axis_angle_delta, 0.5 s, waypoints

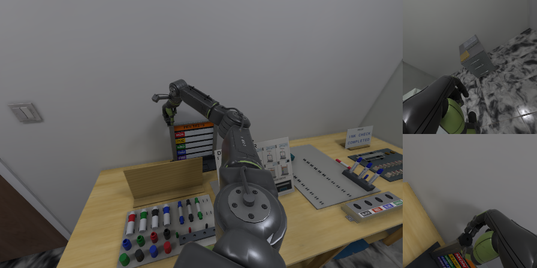R 496 -658 326, -1 -1 -100, 88 -48 0, 25, tips 15 27 125, 24 67 126, 6 67 125, -10 40 66, -22 39 60. L 521 566 351, -2 -3 -100, -66 -75 4, 19, tips 17 -23 106, 17 -71 108, 6 -44 74, -10 -40 66, -21 -39 60. Base. Head -66 31. Camera 59 -83 677, 34 -78 -52, -92 -40 0

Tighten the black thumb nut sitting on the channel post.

right position: 0.0 0.0 0.0; rotation: 0.01 0.03 -1.00 2.5; gripper: 0.6; thumb: 0.4 3.6 -1.5; index: -0.3 -1.9 -0.6; middle: -0.1 -1.8 -0.8; ring: 0.0 0.1 -0.4; little: 0.2 0.0 -0.4
left position: 0.0 0.0 0.0; gripper: 2.0; thumb: 0.0 0.0 0.0; middle: 0.0 0.0 -0.1; ring: 0.0 -0.1 -0.1; little: 0.0 0.0 0.0
base: 0.0 0.0 0.0
head: 0.1 0.0
